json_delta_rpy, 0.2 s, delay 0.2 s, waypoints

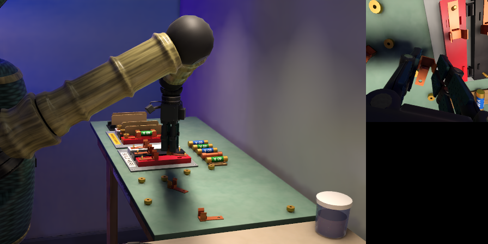R 669 109 96, 0 -1 -100, 59 81 -1, 30. Base. Camera -19 -1398 621, 42 87 -26, 90 -43 3

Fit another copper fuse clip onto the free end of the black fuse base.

{"arm": {"position": {"x": 35.1, "y": 98.3, "z": -2.7}, "rotation": {"roll": 0.3, "pitch": -0.4, "yaw": 22.8}, "grip": 0.24}}
